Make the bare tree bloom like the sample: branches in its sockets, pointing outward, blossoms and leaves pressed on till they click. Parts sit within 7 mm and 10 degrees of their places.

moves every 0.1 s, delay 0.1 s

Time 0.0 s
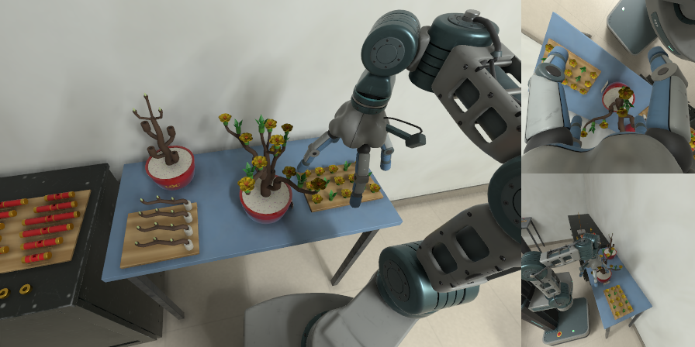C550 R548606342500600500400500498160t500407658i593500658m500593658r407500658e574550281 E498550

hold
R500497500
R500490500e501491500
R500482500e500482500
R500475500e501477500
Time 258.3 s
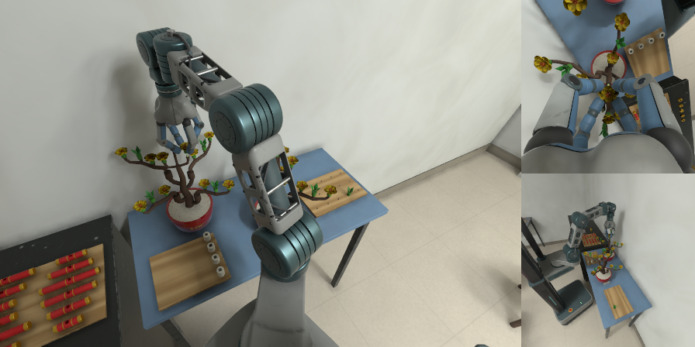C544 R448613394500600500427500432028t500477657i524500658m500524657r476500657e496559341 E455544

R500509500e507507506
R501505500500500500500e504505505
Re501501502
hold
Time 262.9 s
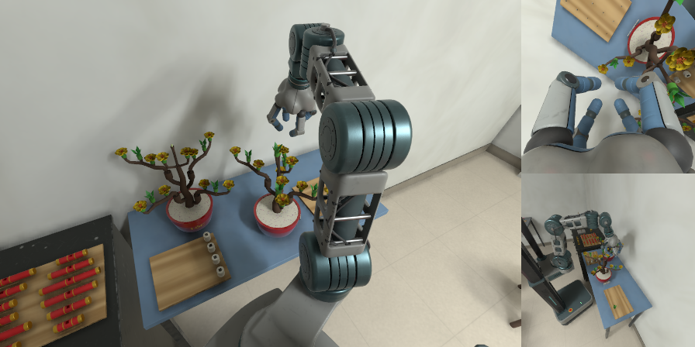C544 R527607410496596528403504474039t500471657i528500657m500529657r471500657e536553320 E455544

R544531508492511499500t500502500i496500499m500496499r504500499e512507521
R542532507492511499500t500499501i501500501m500501501r498500501
R541535506492511500500t500502499i496500499m500496498r503500499
R539537506491511500500t500500501i503500501m500501501r498500502
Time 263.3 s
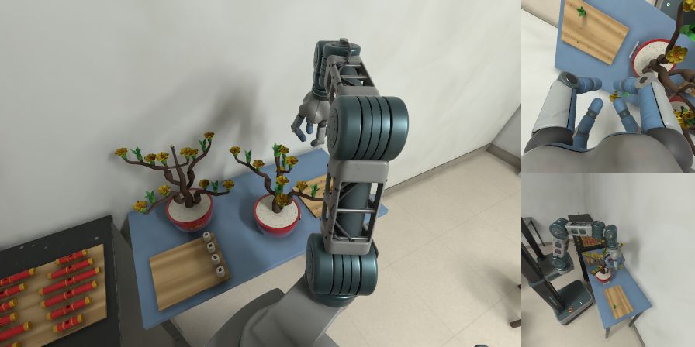C544 R545621413500599517401502490036t500472657i526500657m500527657r473500656e540556329 E455544

R538538506491510500500r499500501
R537539506492510501500t500499501i502500501m500501501
R536540505493510501500i501500500m500501500
R535541504494510500500
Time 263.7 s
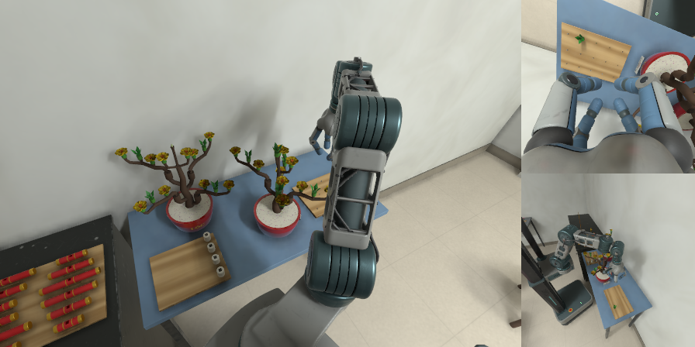C544 R562637415500600504400500505036t500472658i527500657m500527658r472500657e546562341 E455544

R533542504497509500500
R533543504500509500500t500501500
R534543503501509500500
R533543504501509499500
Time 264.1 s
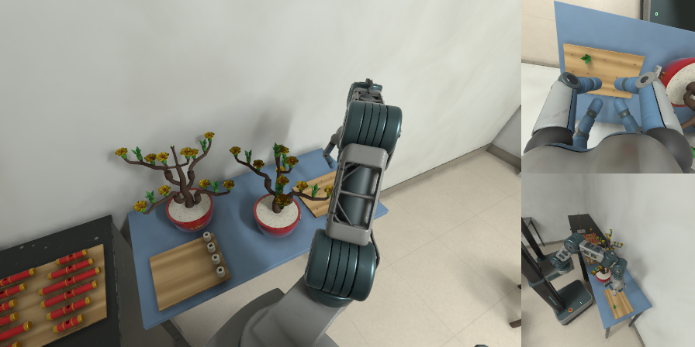C544 R576656416499600499402499519036t500472658i527500657m500528657r472500657e553570350 E455544

R530543505501508499500
R528542504501507499500m500499500e519527512
R523538503501505499500
R516531501501503500500
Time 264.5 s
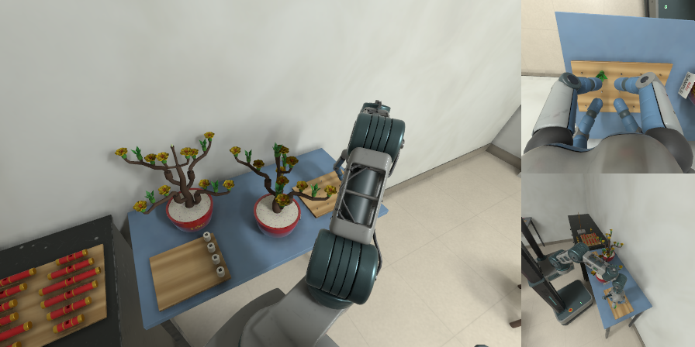C544 R589674418500600500404500529036t500473658i527500657m500527657r472500657e561580356 E455544

R507517501
R502506501
R500500500500500499500
hold
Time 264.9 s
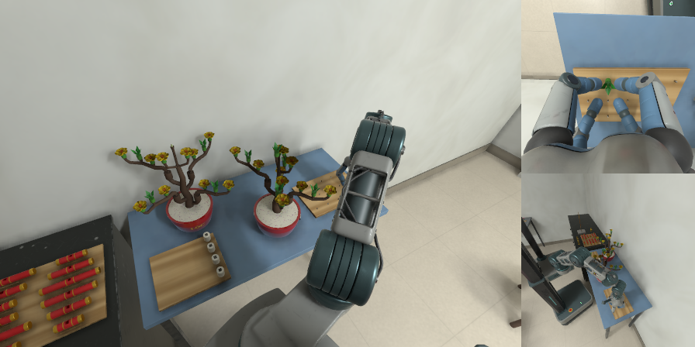C544 R592680418500600500405500531035t500473658i527500657m500527657r472500657e564586358 E455544

hold
R500507500
R500514501
R500519501
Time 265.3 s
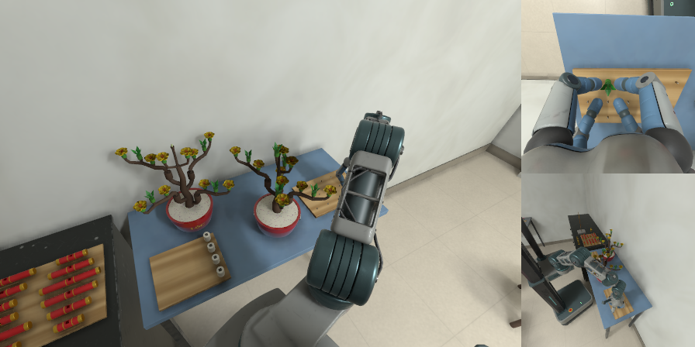C544 R592682418500600500405500531035t500473658i527500657m500527657r472500657e564586358 E455544

R500519501
R500518499
R500515500
R500508500
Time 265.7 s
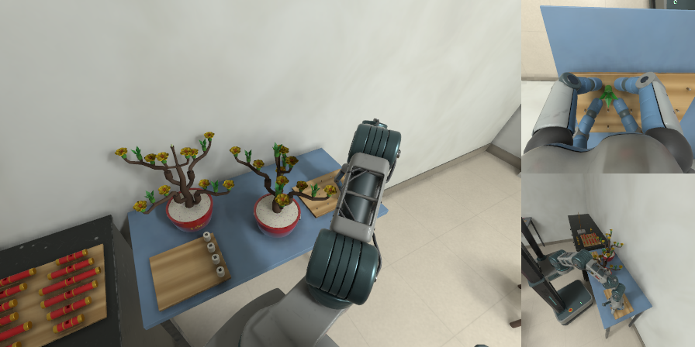C544 R592690418500600500405500531035t500473658i527500657m500527657r472500657e565590360 E455544

R500502500
hold
Rt500506500i496500500m500495500r505500500
hold
Rt500506499i496500500m500495500r505500500
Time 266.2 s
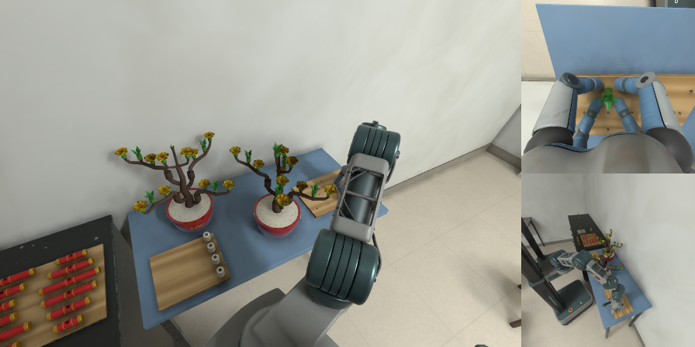C544 R592691418500600500405500531033t500474658i527500657m500526657r473500657e565591361 E455544

Rt500506499i496500500m500495500r505500500
Rt500505500i496500500m500495500r505500500
Rt500504500i496500500m500495500r505500500
Rt500504500i496500500m500495500r505500500
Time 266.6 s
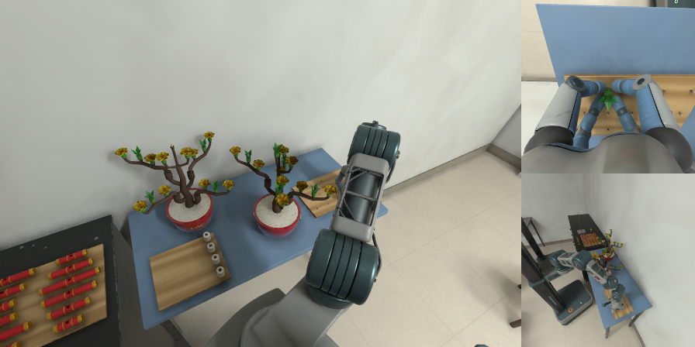C544 R592691418500600500405500531018t500482657i522500657m500520657r480500657e565591361 E455544

Rt500505500i496500500m500495500r505500500
Rt500505500i496500500m500495500r505500500
Rt500499500i496500500m500500499r505500500
Ri495500500m500500499r501500500
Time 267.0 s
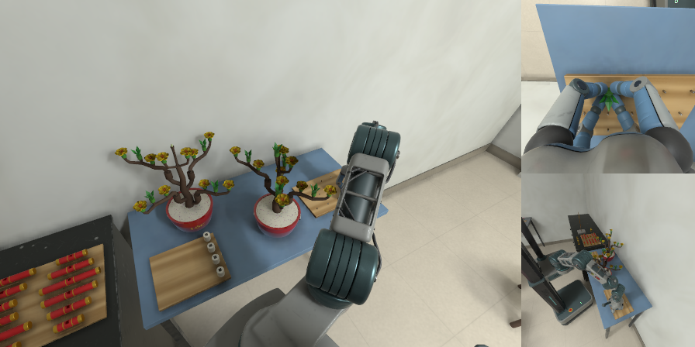C544 R592691418500600500405500531011t500486658i517500657m500516659r485500658e565591361 E455544

Rt500505498i497500498m500494497r504500498
Rt500509497i493500496m500489496r509500495
Rt500509496i490500494m500486494r512500493
R500496500r511500494
R500489500
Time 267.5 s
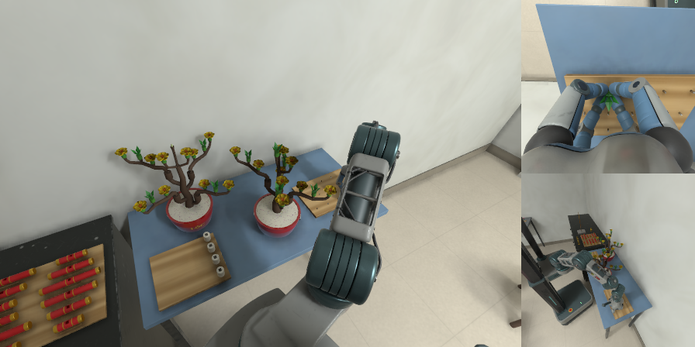C544 R592691418500600500405500531008t500487657i515500657m500515658r487500657e565591361 E455544

R496480500
R490473501500498500500i490500495
R481466501500497500500
R473460502500495500500t500508496m500487493r511500494
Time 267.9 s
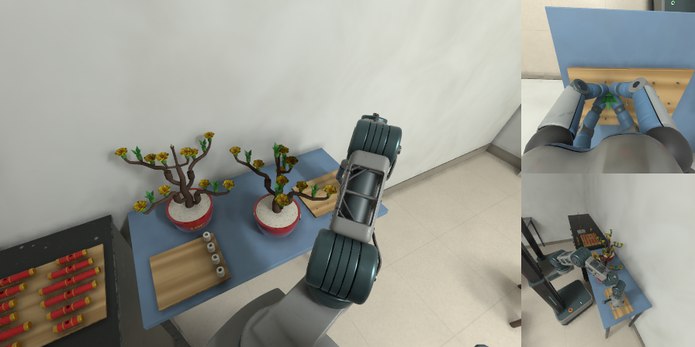C544 R589682418500600500404500529008t500488657i515500657m500514658r487500657e563587359 E455544

R467457502499494500500
R464458503499493500500i489500494m500486493r512500494
R463459503499493500500
R463459503499493499500e479484490
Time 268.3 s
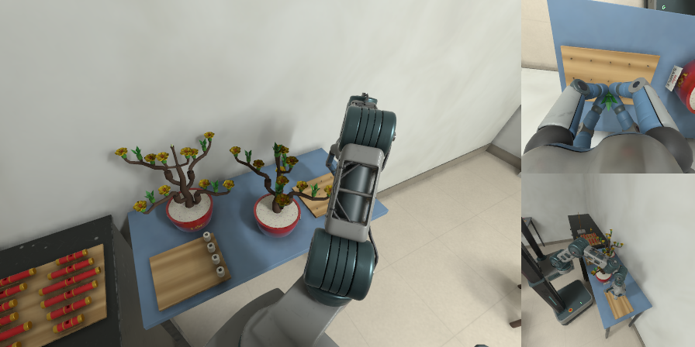C544 R575664420501600500402501521007t500488657i515500657m500514657r487500657e555576355 E455544

R462459503500493499500
R461460502500492499500
R460461502500492499500
R459462501503492499500
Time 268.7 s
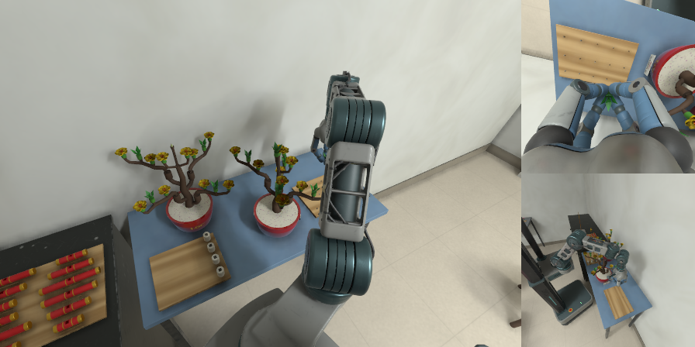C544 R559647421503600501401503510007t500488657i515500657m500514657r487500657e546569351 E455544

R459463500506491499500
R459463498507491499500
R457464498508491499500i490500495
R457466498508491499500
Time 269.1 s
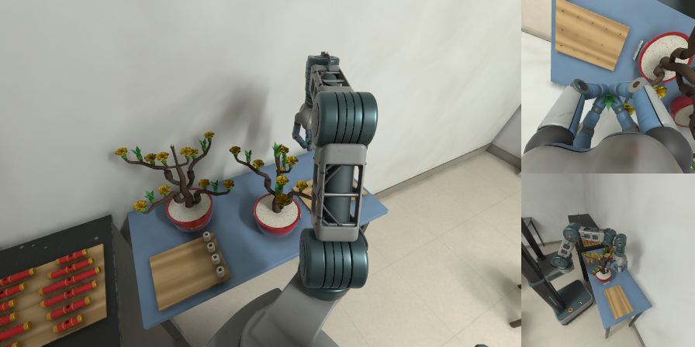C544 R542631421504599510400504498007t500488657i515500657m500514657r487500657e537562344 E455544

R456468496508491500500
R454470495508491501500
R453472494508491502500
R452474492507491503500
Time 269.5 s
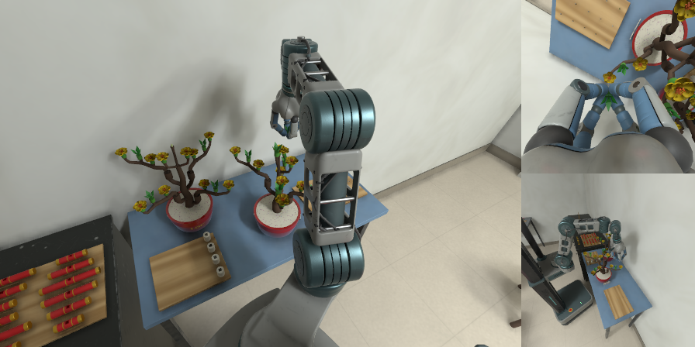C544 R522618420502597523401505485007t500488657i515500657m500514657r487500657e531556335 E455544

R451476491506491503500
R451478490506491504500
R450481489505491504500e497498490
R450483487504491504500i491501495m501486492r511501494
